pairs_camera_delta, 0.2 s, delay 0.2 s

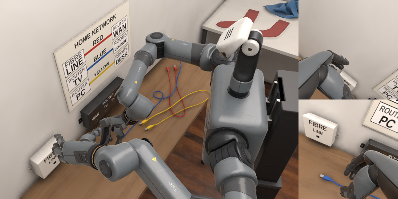R -140 162 1215, -9 87 49, -80 -36 48, 25, tips 17 26 123, 25 68 125, 6 68 124, -13 41 67. L -202 103 899, -12 -26 96, 97 -24 6, 96, tips 17 13 122, 29 -106 123, 6 -107 125, -18 -107 121. Base. Camera 1077, 0 -71 -71

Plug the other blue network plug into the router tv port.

R: position x=-18 y=+46 z=-5 rotation rx=+1.8 ry=-7.6 rz=-1.0 grip=+1 thumb thumb_x=+0 thumb_y=+0 thumb_z=+0 index index_x=+0 index_y=+0 index_z=+0 middle middle_x=+0 middle_y=+0 middle_z=+0 ring ring_x=+0 ring_y=+0 ring_z=+0 | L: position x=+0 y=+0 z=+0 rotation rx=+0.1 ry=+0.0 rz=+0.0
